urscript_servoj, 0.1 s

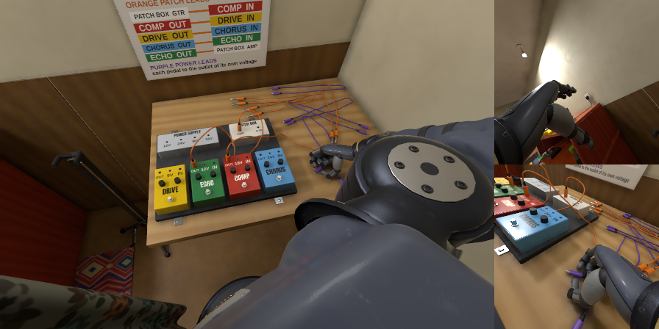R joints 84 117 -136 104 -15 22 107, 235 -488 -4, 5 44 -90, 99 -12 0, 10, tips 18 29 106, 17 65 108, 6 44 74, -10 40 66, -21 39 60. L joints -5 41 1 139 -11 -40 49, 521 285 298, 87 0 -50, -50 0 -87, 96, tips 15 12 123, 21 -106 124, 4 -106 125, -13 -107 122, -28 -104 102. Torso joints 725. Base. Head -42 55. Camera 103 -48 605, 42 -39 -82, -67 -74 0
servoj([1.4742, 2.0499, -2.3747, 1.8084, -0.2535, 0.3865, 1.8589]) # right
rq_move(228) # right
set_thumb([0.018, 0.029, 0.106]) # right
set_index([0.017, 0.065, 0.108]) # right
set_middle([0.006, 0.044, 0.074]) # right
set_ring([-0.010, 0.040, 0.066]) # right
set_little([-0.021, 0.039, 0.060]) # right
servoj([-0.0910, 0.7201, 0.0200, 2.4268, -0.1866, -0.7010, 0.8570]) # left
rq_move(0) # left
set_thumb([0.015, 0.012, 0.123]) # left
set_index([0.021, -0.106, 0.124]) # left
set_middle([0.004, -0.106, 0.125]) # left
set_ring([-0.013, -0.107, 0.122]) # left
set_little([-0.028, -0.104, 0.102]) # left
set_torso([0.725])
set_base([0.000, 0.000, 0.0000])
set_head([-0.7409, 0.9636])

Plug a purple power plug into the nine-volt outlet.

servoj([1.4755, 2.0498, -2.3769, 1.8077, -0.2534, 0.3860, 1.8577]) # right
rq_move(230) # right
set_thumb([0.018, 0.032, 0.106]) # right
set_index([0.018, 0.063, 0.108]) # right
servoj([-0.0902, 0.7198, 0.0192, 2.4271, -0.1867, -0.7019, 0.8566]) # left
set_base([0.000, 0.000, 0.0002])
